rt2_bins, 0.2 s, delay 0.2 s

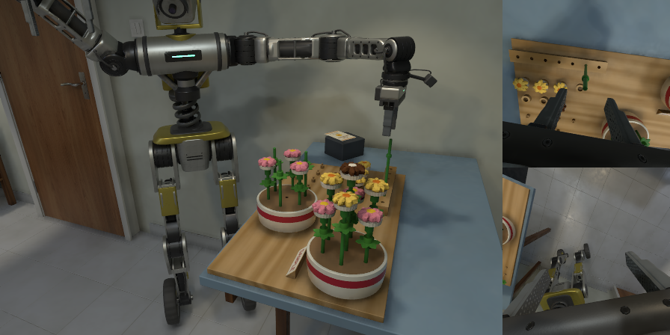R 401 -268 552, 0 0 -100, 0 -100 0, 110. L 484 533 257, -1 0 -100, 75 -66 0, 56. Base. Camera 1354 -16 572, -90 16 -40, 19 98 -4

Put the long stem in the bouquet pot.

0 128 128 128 128 128 128 0 128 128 128 128 128 128 126 128 128 128
